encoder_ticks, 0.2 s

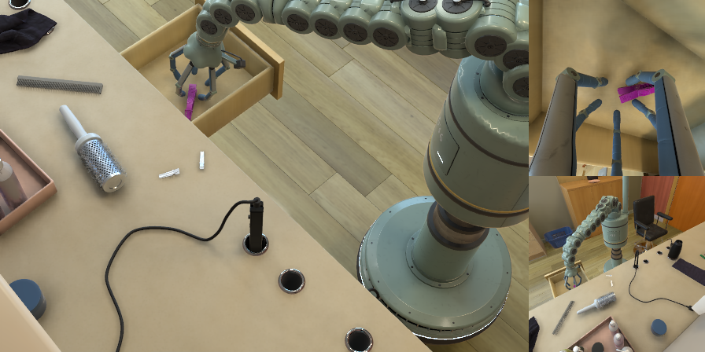R joints 19 35 5 0 3 21 -39, 673 -313 753, 23 -12 -97, 96 19 21, 62, tips 0 -37 191, 36 -12 191, 22 30 191, -22 30 192, -35 -11 192. Torso joints 191. Camera 639 847 2222, -7 -51 -86, -100 10 2
2259,2448,2104,2042,2083,2283,1604,62,0,-37,191,36,-12,191,22,30,191,-22,30,192,-35,-11,192,191

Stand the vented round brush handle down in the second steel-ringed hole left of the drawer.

2253,2430,2108,2059,2076,2278,1602,74,0,-43,191,45,-15,192,26,35,191,-26,36,192,-41,-14,192,191
